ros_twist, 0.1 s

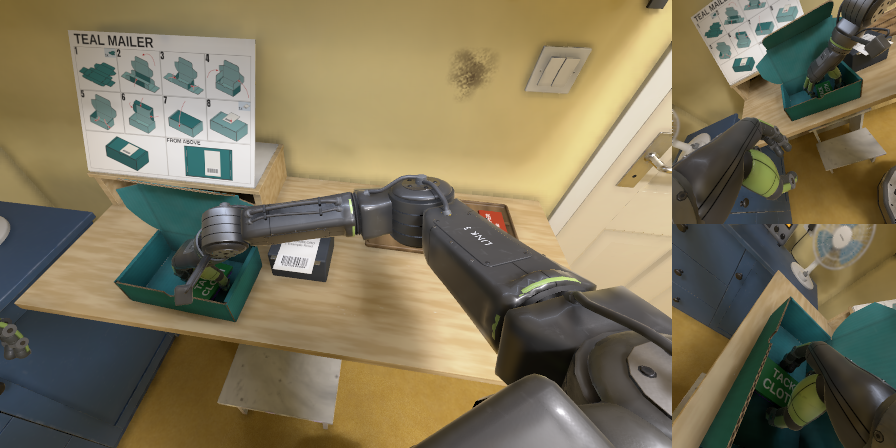R 528 51 881, 9 -9 -99, 69 73 0, 63, tips 15 8 124, 23 86 126, 6 86 126, -10 40 63, -21 39 58. L 413 300 996, -8 -16 -98, -91 42 0, 30, tips 14 -25 124, 24 -69 126, 6 -69 125, -10 -40 66, -22 -39 59. Base. Head -26 46. Camera 96 -33 1413, 63 -30 -72, -43 -90 0

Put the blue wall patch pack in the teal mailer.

right_twist: {linear: {x: -0.001, y: 0.002, z: 0.064}, angular: {x: 0.00, y: 0.00, z: 0.00}}
right_gripper: {position: 0.063}
right_thumb: {thumb_x: -0.001, thumb_y: -0.011, thumb_z: 0.000}
right_index: {index_x: 0.000, index_y: 0.000, index_z: 0.000}
right_middle: {middle_x: 0.000, middle_y: 0.000, middle_z: 0.000}
right_ring: {ring_x: 0.000, ring_y: -0.001, ring_z: 0.015}
right_little: {little_x: 0.000, little_y: 0.000, little_z: 0.000}
left_twist: {linear: {x: 0.000, y: 0.000, z: 0.000}, angular: {x: 0.00, y: 0.00, z: 0.00}}
left_gripper: {position: 0.030}
left_thumb: {thumb_x: 0.000, thumb_y: 0.000, thumb_z: 0.000}
left_index: {index_x: 0.000, index_y: 0.000, index_z: 0.000}
left_middle: {middle_x: 0.000, middle_y: 0.000, middle_z: 0.000}
left_ring: {ring_x: 0.000, ring_y: 0.000, ring_z: 0.000}
left_little: {little_x: 0.000, little_y: 0.000, little_z: 0.000}
cmd_vel: {linear: {x: 0.000, y: 0.000}, angular: {z: 0.00}}
head: {pan: 0.00, tilt: 0.00}
